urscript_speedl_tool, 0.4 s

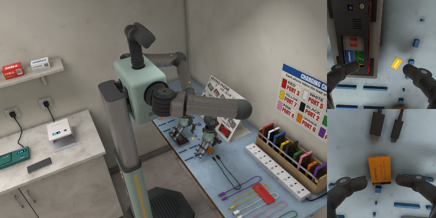R 169 1185 1173, -1 100 0, -79 -1 -61, 38, tips 0 -29 129, 23 103 129, 0 27 131, -23 100 131. L 36 1164 1306, 0 100 1, 90 -1 43, 64, tips 0 41 140, 23 -102 129, 0 -40 141, -23 -102 129. Base. Camera 2066, -6 59 81, 99 10 0

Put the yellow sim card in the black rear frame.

speedl(in_tool([0.000, 0.000, 0.000, 0.00, 0.00, 0.00]), a=5) # right
rq_move(178) # right
set_thumb([0.000, 0.000, 0.000]) # right
set_index([0.000, 0.000, 0.000]) # right
set_middle([0.000, 0.000, 0.000]) # right
set_ring([0.000, 0.000, 0.000]) # right
speedl(in_tool([-0.010, 0.016, 0.009, 0.00, -0.01, 0.99]), a=5) # left
rq_move(175) # left
set_thumb([0.000, -0.029, -0.025]) # left
set_index([0.000, 0.000, 0.000]) # left
set_middle([0.000, 0.032, -0.026]) # left
set_ring([0.000, 0.000, 0.000]) # left
set_base([0.000, 0.000, 0.000])
